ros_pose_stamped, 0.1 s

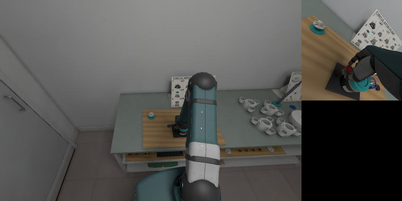R 515 -140 871, 0 0 -100, 95 -32 0, 15, tips 12 26 125, 19 68 126, 6 44 77. Camera 18 158 1739, 67 -12 -73, -18 -98 0
pose: {position: {x: 0.5145, y: -0.1397, z: 0.8715}, orientation: {x: 0.813, y: 0.582, z: 0.000, w: 0.001}}
gripper: {position: 0.0152}
thumb: {thumb_x: 0.0122, thumb_y: 0.0257, thumb_z: 0.1252}
index: {index_x: 0.0187, index_y: 0.0678, index_z: 0.1258}
middle: {middle_x: 0.0057, middle_y: 0.0440, middle_z: 0.0773}

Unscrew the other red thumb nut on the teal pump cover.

pose: {position: {x: 0.5146, y: -0.1397, z: 0.8715}, orientation: {x: 0.813, y: 0.582, z: -0.001, w: 0.002}}
gripper: {position: 0.0048}
thumb: {thumb_x: 0.0173, thumb_y: 0.0360, thumb_z: 0.1226}
index: {index_x: 0.0165, index_y: 0.0571, index_z: 0.1238}
middle: {middle_x: 0.0057, middle_y: 0.0441, middle_z: 0.0774}
